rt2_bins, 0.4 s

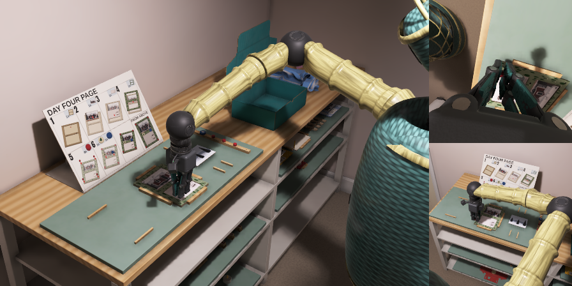R 711 78 76, 0 0 -100, 100 -2 0, 7. Camera -69 1143 1044, 45 -73 -52, -84 -54 3

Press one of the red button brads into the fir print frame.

0 128 133 120 128 128 128 255
